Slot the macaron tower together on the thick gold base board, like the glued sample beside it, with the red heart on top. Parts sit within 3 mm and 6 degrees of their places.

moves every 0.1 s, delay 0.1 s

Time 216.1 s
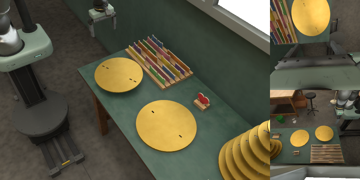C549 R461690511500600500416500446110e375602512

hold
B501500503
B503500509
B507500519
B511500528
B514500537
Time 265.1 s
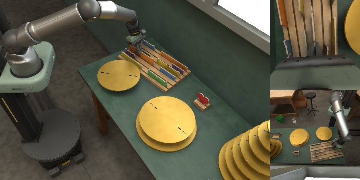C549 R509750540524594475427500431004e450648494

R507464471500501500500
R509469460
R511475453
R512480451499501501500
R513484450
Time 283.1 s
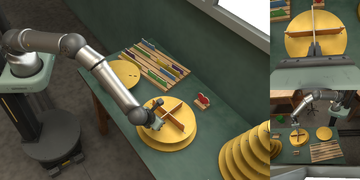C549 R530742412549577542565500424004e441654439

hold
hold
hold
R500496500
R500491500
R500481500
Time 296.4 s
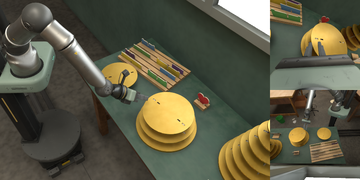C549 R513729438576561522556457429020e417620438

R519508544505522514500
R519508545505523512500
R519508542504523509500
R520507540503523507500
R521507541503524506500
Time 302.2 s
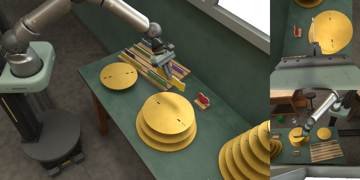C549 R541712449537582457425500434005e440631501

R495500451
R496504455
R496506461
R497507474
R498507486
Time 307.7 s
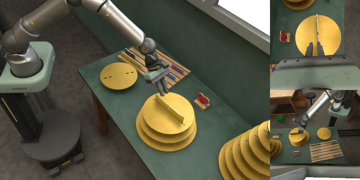C549 R533718434536583457424499435015e440628491

R480509548502500502500
R480510548502500502500
R479511548502500502500
R480512548503500502500
R480512548503499502500
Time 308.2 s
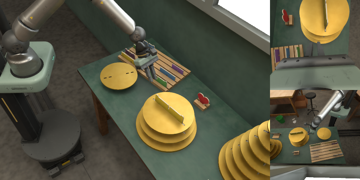C549 R520724464533586461425499434015e430623511

R480512548503499503500
R480512548503500503500
R480512548503500503500
R480512548503499503500
R480513548503499502500
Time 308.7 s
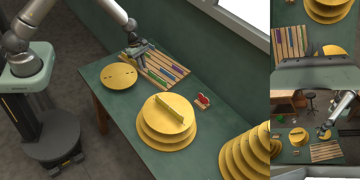C549 R511730488529589466425499433015e424622522

R480513548503500502500
R480513548503500503500
R480514547503499503500
R481514547503499502500
R481514547503499502500
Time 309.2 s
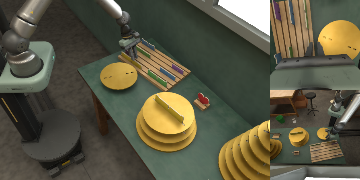C549 R500737515526592471426500432015e417623533

R482514543502499502500
R486514533502500502500
R491512521
R496508510501500501500
R499504504
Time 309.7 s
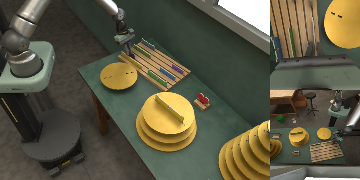C549 R492744533523594475427500432015e413627542

R500501501
hold
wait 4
R501505499
R501511499500499500500
R500518499
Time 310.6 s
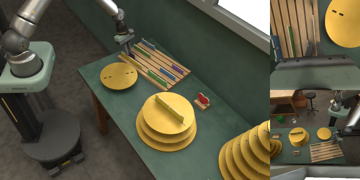C549 R492746533523594475427500432015e413628542

R499523499
R500521500
R500513500
R500506500
hold
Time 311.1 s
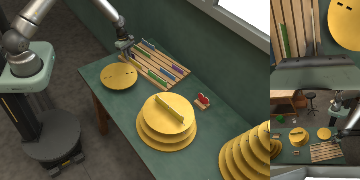C549 R492755533523594475427500431015e417634544

hold
hold
R500500500500500500486
hold
hold
hold
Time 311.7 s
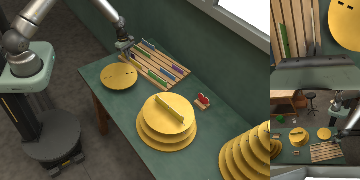C549 R492756533523594475427500431004e417635544

hold
hold
R500494500
R500485499
R502473494500497499500
R505464486500494500500
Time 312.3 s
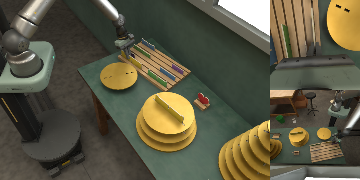C549 R493751533524594475428500431004e416632544

R509462475500490500500
R512465465500486500500
R513469460500483500500
R515472457500483500500
R516475456500482500500
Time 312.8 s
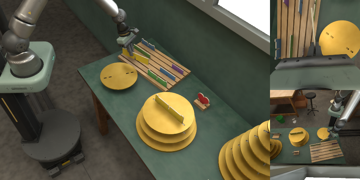C549 R498732515529594482447500415004e415616526

R516478455500482500500
R516479455500482500500
R516479455500481500500
R517480454500481500500
R517480454500482500500
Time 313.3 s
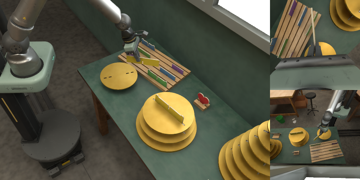C549 R507720490534594493480500402004e418607498

R517481454500482500500
R518481453500482500500
R518483453500482500500
R518484454500482499500
R518485453500482499500
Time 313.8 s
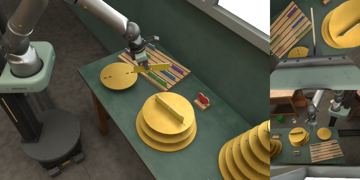C549 R516710464534594505515500401004e419607473

R519486453500483500500
R520488453499483500500
R520490452499483500500
R520493452500484499500
R520497453500485499500
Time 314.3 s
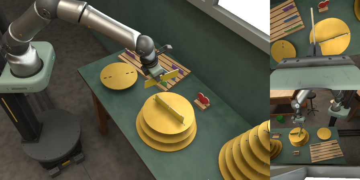C549 R527703438530594516546500411004e425618453

R519500455500487500500
R517502460500489500500
R512504472500492499500
R507504485500495499500
R503502494
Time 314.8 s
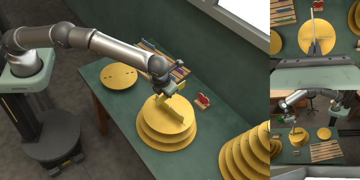C549 R534704418526594522564500423004e435641440

hold
hold
R501500500
hold
R500500500
hold
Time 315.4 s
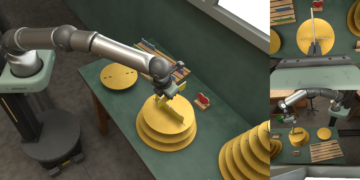C549 R535704417526594522565500424004e437644439

hold
hold
R500505500499500500500
R500511500
R500518500
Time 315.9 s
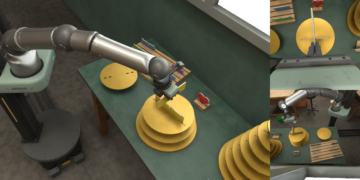C549 R535706417526594522565499424004e436644439

R499524499
R499524499499500501500
R500519500
R500516501
R499515500
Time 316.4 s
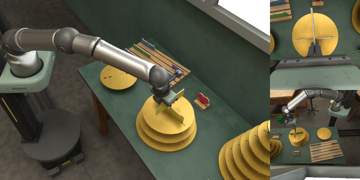C549 R535717417525594521565499424004e437646438

R500514499
R500514500
R500514500
R500515500
R500514500
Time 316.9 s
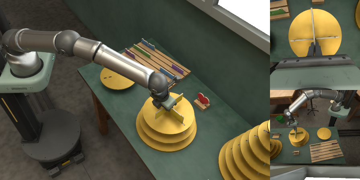C549 R535725416526594521565499424004e438649437

R500511500
R500508500
R500507500
R500506500
R500506500
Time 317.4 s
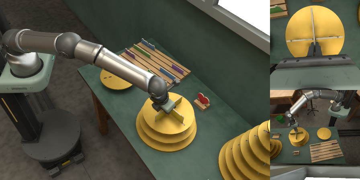C549 R535729416526594521565499424004e438651437

hold
hold
R500507501
hold
hold
R501501500500500500500
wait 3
R500500500
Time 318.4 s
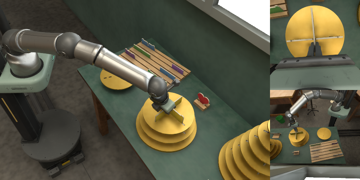C549 R535729416526594521565499424004e438651437

hold
hold
hold
R500500500500500500540
R500500500500500500540
R500500500500500500534
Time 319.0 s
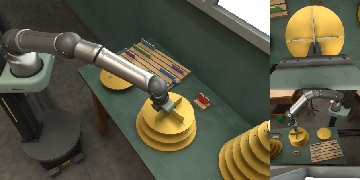C549 R535729416526594521565499424018e438651437

hold
hold
hold
R501499500
R501497500
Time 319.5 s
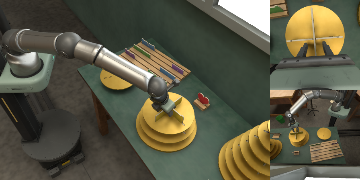C549 R535729416526594521565499424052e438651437

R500493501500500501500
R499481501
R498473501501500501500
R492477504505501503500
R485486509510503505500
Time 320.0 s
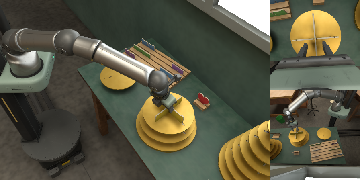C549 R534720417525594522565501424052e438648438

R476494515515504508500
R469499519518505511500
R466503521520505513500
R465505521522505513500
R465509521522506512500
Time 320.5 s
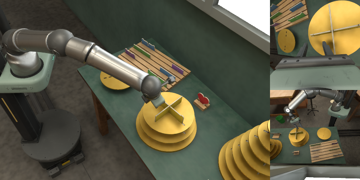C549 R519718427511586550554536424052e433645433

R465512521522506513500
R466513522522506513500
R467517520521505513500
R466519520521505512500
R467522520522506512500
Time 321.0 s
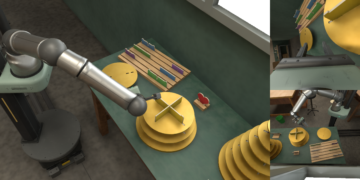C549 R498727440501557582531578446052e425649421

R468524519522506513500
R468526520521505513500
R469527522521505512500
R471526524519505511500
R477522528515504509500
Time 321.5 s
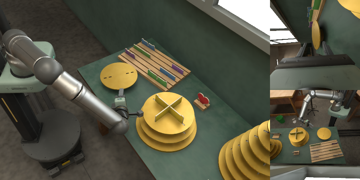C549 R483740450501523597508597477052e421660412

R484516529511503506500
R492509523506502503500
R497504515
hold
hold
